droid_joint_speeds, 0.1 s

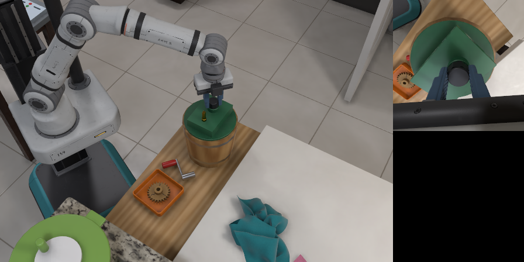R joints -47 27 79 0 74 65, 457 427 241, 0 0 -100, 31 95 0, 30. Torso joints 380. Camera 1208 -97 1306, -51 31 -80, 55 84 -2

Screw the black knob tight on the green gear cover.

[0.00, 0.00, 0.00, 0.00, 0.00, 0.52, 1.00, 0.000]
